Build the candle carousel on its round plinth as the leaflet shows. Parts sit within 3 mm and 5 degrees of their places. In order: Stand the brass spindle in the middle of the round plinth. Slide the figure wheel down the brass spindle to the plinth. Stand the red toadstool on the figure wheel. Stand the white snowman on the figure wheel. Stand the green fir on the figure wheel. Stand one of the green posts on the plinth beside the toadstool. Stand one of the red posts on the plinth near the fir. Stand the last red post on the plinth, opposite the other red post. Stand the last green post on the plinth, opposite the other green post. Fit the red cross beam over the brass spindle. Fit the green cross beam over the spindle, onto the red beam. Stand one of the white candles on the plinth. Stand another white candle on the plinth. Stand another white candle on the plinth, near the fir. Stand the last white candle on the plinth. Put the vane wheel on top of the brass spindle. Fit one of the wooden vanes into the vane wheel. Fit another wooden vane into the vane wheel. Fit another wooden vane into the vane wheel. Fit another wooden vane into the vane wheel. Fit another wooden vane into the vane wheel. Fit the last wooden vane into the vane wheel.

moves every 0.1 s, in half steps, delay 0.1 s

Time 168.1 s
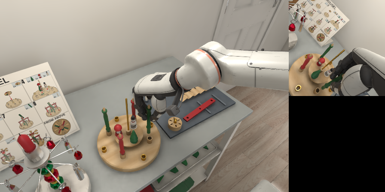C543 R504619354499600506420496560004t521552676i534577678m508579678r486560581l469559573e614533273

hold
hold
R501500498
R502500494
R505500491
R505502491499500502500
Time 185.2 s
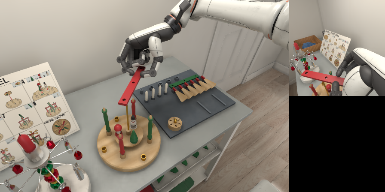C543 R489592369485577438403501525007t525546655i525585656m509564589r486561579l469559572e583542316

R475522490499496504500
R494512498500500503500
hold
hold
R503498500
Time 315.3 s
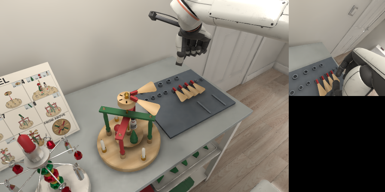C543 R542605416498600502554499584002t525549654i526584657m509561605r486557594l470555585e590536301

R560560566500536497500
R557564560498534499500
R554570558498532499500
R549578554501528498500
R541586545501524498500
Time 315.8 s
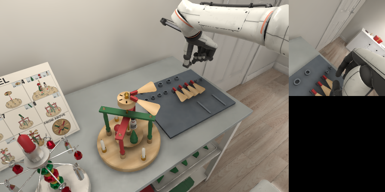C543 R558623433499600500578501563002t525549654i526584657m509561605r486557594l470555585e584544320

R532590534500520500500
R522584524500514500500
R512564510501506498500
R504538501
hold
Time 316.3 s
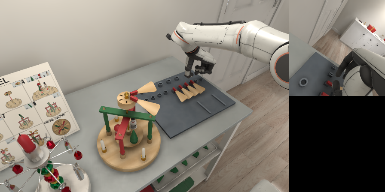C543 R564644441499600499586501552002t525549654i526584657m509561605r486557594l470555585e581551329

R500500497
hold
hold
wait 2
R500498497
hold
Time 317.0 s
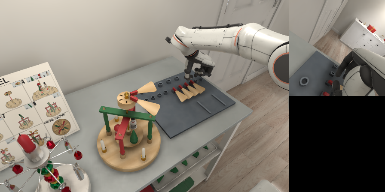C543 R564645441500600500586500552002t525549654i526584657m509561605r486557594l470555585e581551329

hold
hold
R501512498
R501528498
R501534498
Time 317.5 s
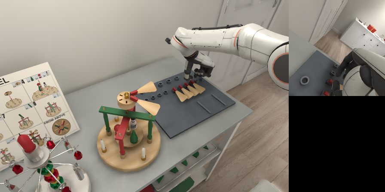C543 R564648440500600500586500552002t525549654i526584657m509561605r486557594l470555585e581551330

R501524498
R503512497
hold
hold
hold
Rt500502500i500497499
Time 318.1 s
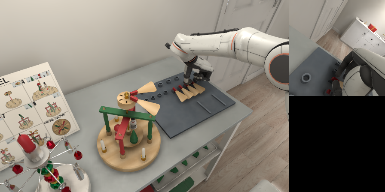C543 R564652440500600500586500552002t525549654i526584657m509561605r486557594l470555585e580552331

Rt500505500i501494499
hold
Ri500495500
Rt500503500i500496500
Rt500503500i500496500
Rt500500499i500499499
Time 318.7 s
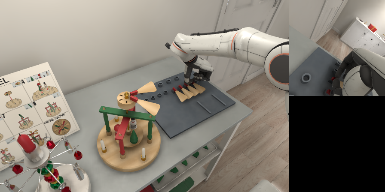C543 R564652440500600500586500552000t525554655i526578657m509561605r486557594l470555585e580552331

Rt501504497i501496497m500501497r500500497l501501497
Rt501507495i502493495m500500495r500500496l501501496
Rt501508496r500500496
Rt501509496i501492496m500500495r500500496l501501496
Rm500500496r500500496
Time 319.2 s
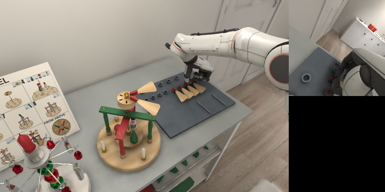C543 R564652440500600500586500552000t525554654i527578656m509561600r486557590l470556581e580552331

Rm500500496r500500496l501501497
Rm500500496r500501496l500500497
Rm500500496r500501496l500500497
R501496498m500500496r499501496l500501497
R501482498m500501496r499501496l500501497
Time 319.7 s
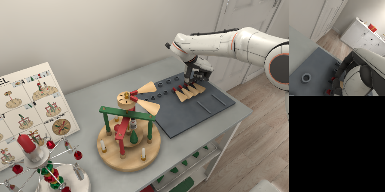C543 R564652440500600500586500552000t525554654i526578656m510562593r486558583l470557576e580552331

R501462498
R498442496500498500500m500502498r500502498l500501498
R495428493500494500500
R486412483502486501500
R478404474502478501500m500500499r499502499
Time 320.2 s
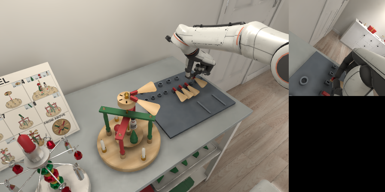C543 R563638440499600501584500555000t525554654i526578656m510564590r486560580l469559572e583547325

R468410466502470501500
R464424462502464501500
R464436459500462503500
R464444459500464503500
R464452459500464503500
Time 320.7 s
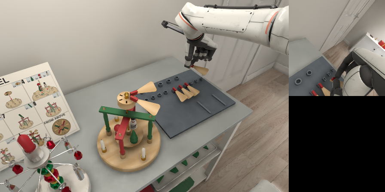C543 R554617430498600502563500578000t525554654i526578656m510564589r485561579l469559572e589538308

R464456459500462503500
R465460461502462504500
R465462461502462504500
R464466459501464506500
R462468461499464504500
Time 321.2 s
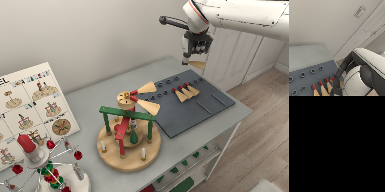C543 R543606419496600502531499595000t525554654i526578656m510564589r485561579l469559572e595534296

R464470459499462504500
R464472459499462504500
R465474461499464504500
R464476462499464504500
R462478461499462504500
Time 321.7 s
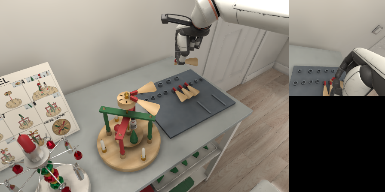C543 R532599408493600500496500600000t525554654i526578656m510564589r485561579l469559572e600533288

R462478461498462506500
R462480461498462506500
R465482463498464506500
R464484462498464506500
R462484461496462505500
